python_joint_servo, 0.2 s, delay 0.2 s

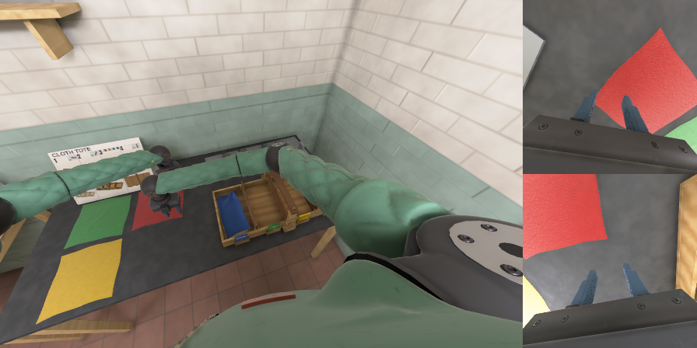R joints 64 6 -94 85 64 -82 84, 670 223 118, -1 0 -100, -4 -100 0, 47. L joints 73 34 -99 77 -101 68 72, 874 210 104, 0 0 -100, -44 90 0, 45. Torso joints 928. Base. Head -20 48. Camera 143 -23 864, 62 -23 -75, -34 -94 1
right.servo_j([1.117, 0.106, -1.632, 1.491, 1.120, -1.433, 1.474])
right.gripper.move(0.047)
left.servo_j([1.270, 0.595, -1.736, 1.344, -1.757, 1.189, 1.262])
left.gripper.move(0.045)
torso.move(0.928)
base.move(0.000, 0.000, 0.000)
head.move(-0.350, 0.837)

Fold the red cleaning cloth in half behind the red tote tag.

right.servo_j([1.119, -0.029, -1.629, 1.281, 1.134, -1.400, 1.403])
left.servo_j([1.274, 0.621, -1.737, 1.261, -1.723, 1.171, 0.840])
left.gripper.move(0.049)
